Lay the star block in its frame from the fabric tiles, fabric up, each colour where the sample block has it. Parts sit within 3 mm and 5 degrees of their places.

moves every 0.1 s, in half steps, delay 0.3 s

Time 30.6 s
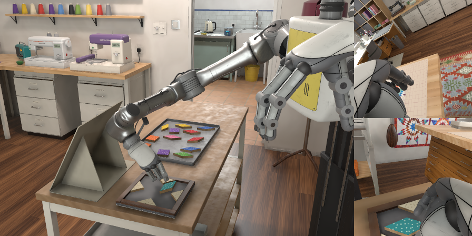C520 R489650506542588522546500411026t515521622i517580624m507547580r489543572e515586574 L547543358500600500599500515104t509510633i525388635m507387635r489387631e639550352

hold
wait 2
R501498504
hold
hold
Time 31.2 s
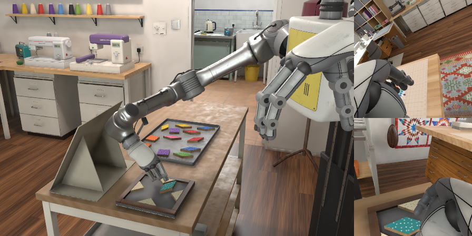C520 R489650506542588522547500412027t515521622i517580624m507547580r489543572e514586574 L547543358500600500599500515104t509510633i525388635m507387635r489387631e639550352

hold
R504500501
R508504499
R510506500
R510506500
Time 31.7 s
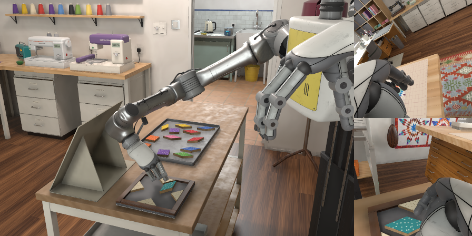C520 R489650506542588522547500412027t515521622i517580624m507547580r489543572e514586574 L547543358500600500599500515104t509510633i525388635m507387635r489387631e639550352

R511504498
R511504498
R511504498
R511506498
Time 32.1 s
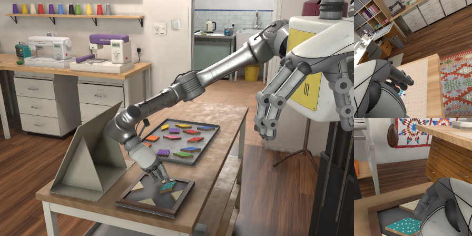C520 R490651506542588522547500412027t515521622i517580624m507547580r489543572e515587574 L547543358500600500599500515104t509510633i525388635m507387635r489387631e639550352

R511506498
R510506500
R508506499
R508508499
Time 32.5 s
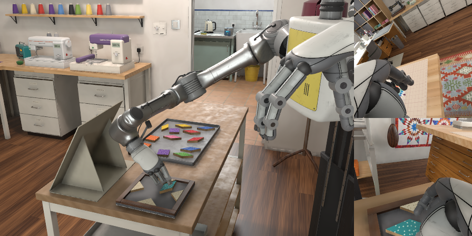C520 R492653505542588522547500412027t515521622i517580624m507547580r489543572e516588574 L547543358500600500599500515104t509510633i525388635m507387635r489387631e639550352

R508508499
R508508499500502502500
R508508499
R506508501
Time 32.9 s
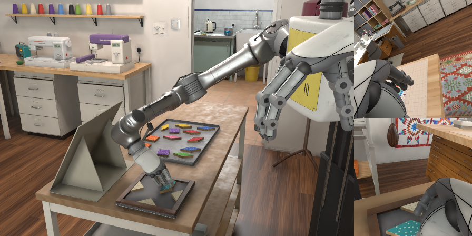C520 R494655504542588522547500412027t515521622i517580624m507547580r489543572e517589574 L547543358500600500599500515104t509510633i525388635m507387635r489387631e639550352

R502508502
R502508502
hold
R502500502
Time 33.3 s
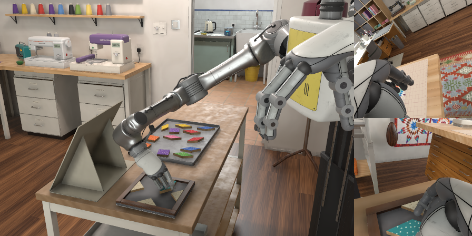C520 R495657504541588521546500411027t515521622i517580624m507547580r489543572e517591574 L547543358500600500599500515104t509510633i525388635m507387635r489387631e639550352

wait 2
Rt500502500i500497500
Rt501505500i501495500
Ri501495500
Rt501504500i501495500
Rt500504500i500495500
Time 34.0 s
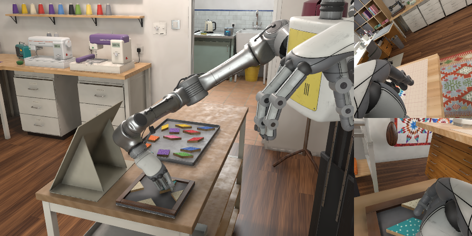C520 R495658504541588522546500411026t515521622i517580624m507547580r489543572e518591574 L547543358500600500599500515104t509510633i525388635m507387635r489387631e639550352

Rt501504500i500495500
Rt501504500i501495500
Rt500501500i500498499r500500499
Rt500504499i500496498m500500497r500500497
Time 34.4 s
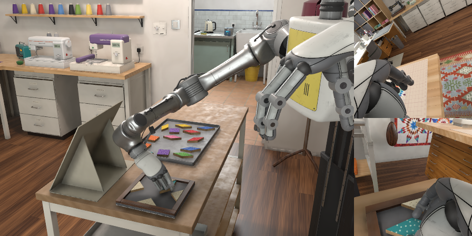C520 R494658504541588521546500411017t516527622i518573624m507547580r489543572e518591574 L547543358500600500599500515104t509510633i525388635m507387635r489387631e639550352

Rt500504499
R502496502t501505499i501495499m500500496r500500497
R502488502t500504499i500497499m500500497r500500497
R502476502m500500497r500500497
R501466506500504500500m500501497r500501498
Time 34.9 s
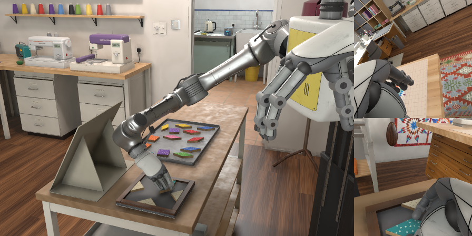C520 R495658504541588521546500411015t516528622i518571623m507547578r489543569e518591574 L547543358500600500599500515104t509510633i525388635m507387635r489387631e639550352

R498466512500506500500
R495488517500506500500
R493508515500506500500
R496508510
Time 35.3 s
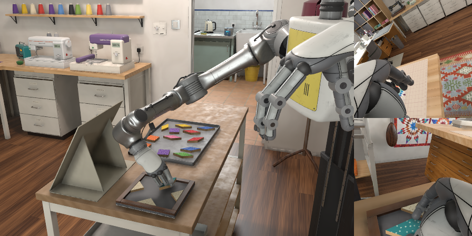C520 R494653504542588521545500411015t516528622i518572624m507547574r489544566e517590576 L547543358500600500599500515104t509510633i525388635m507387635r489387631e639550352

hold
hold
hold
R502500502500500498500
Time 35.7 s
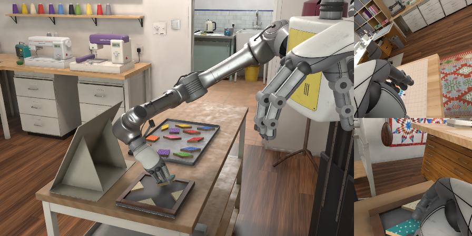C520 R493653506542588519541500409016t516528622i518572624m507548573r489544565e518590579 L547543359500600500599500515104t509510633i525388635m507387635r489387631e639550352

R502504500499502496500
R500506498
R502508500498502498500
R502506500
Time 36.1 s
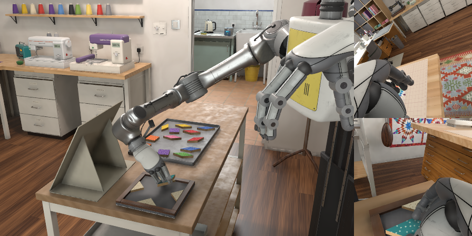C520 R493653506543588520541500409016t516528622i518572624m507548573r489544565e518590578 L547543358500600500599500515104t509510633i525388635m507387635r489387631e639550352

R502506500
R502504502
R504504503
R502504502
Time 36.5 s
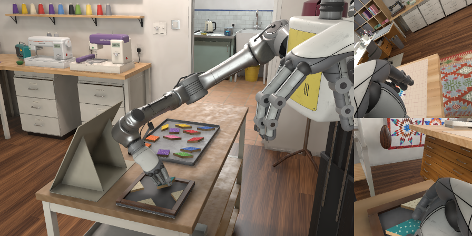C520 R493655506545587518540498408016t516528622i518572624m507548573r489544565e518591577 L547543358500600500599500515104t509510633i525388635m507387635r489387631e639550352

R501504504
R503504505
R503504505
R502502502
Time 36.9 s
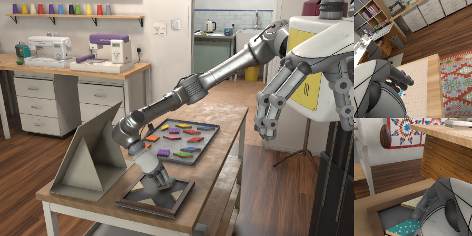C520 R493656506545587518540498408016t516528622i518572624m507548573r489544565e518591577 L547543358500600500599500515104t509510633i525388635m507387635r489387631e639550352

R502500502
hold
hold
Rt500502499i500498499
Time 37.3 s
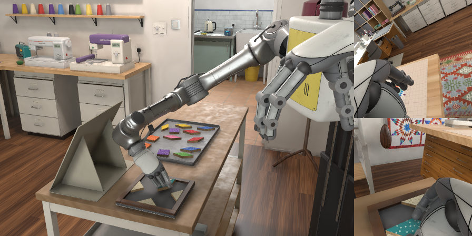C520 R493657506545587518540498408016t516528622i518572624m507548573r489544565e518592576 L547543358500600500599500515104t509510633i525388635m507387635r489387631e639550352

Rt500501500i500499500
Rt500499500i500501500
hold
Rt500498500i500502500
Rt499495500i499505500m500499503r500500503
Rt499493500i499508500m500499505r500499504
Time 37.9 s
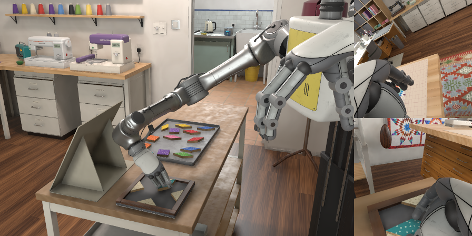C520 R493657506545587518540499408016t516528622i518572624m507548573r489544565e518592577 L547543358500600500599500515104t509510633i525388635m507387635r489387631e639550352

Rt499495500m500500506r500499504
Rm500500504r500500503
Rr500500502
R502494502m500500501e494492497
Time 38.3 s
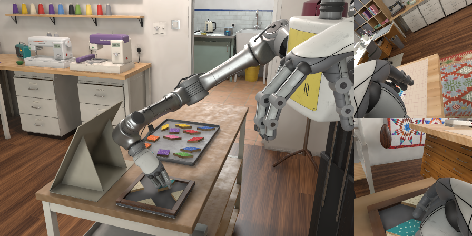C520 R493657506545587518540499408023t515523622i517577624m507547576r489544568e518592577 L547543358500600500599500515104t509510633i525388635m507387635r489387631e639550352

R502484502e491488503
R503476509500502500500
R509474528500508500500
R516476551500514500500
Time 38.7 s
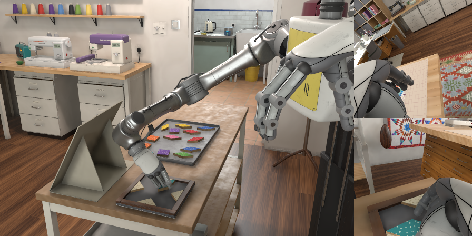C520 R493657506545587518540499408027t515521622i517581624m507547580r489543571e518591577 L547543358500600500599500515104t509510633i525388635m507387635r489387631e639550352

R522484573500520500500
R525492590500524500500
R528496600498526500500
R529498604498526500500
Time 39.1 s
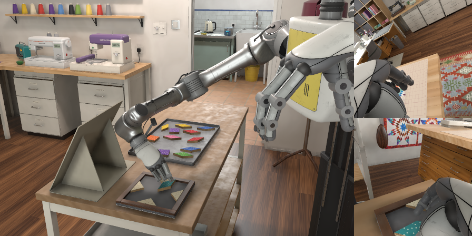C520 R495652512545588516535499406027t515521622i517581624m507547580r489543571e519590587 L547543358500600500599500514104t509510633i525388635m507387635r489387631e639550352

R529498604500526500500
R531498605500526500500e565476594
R531500605500526498500e566468588
R529500604500528498500
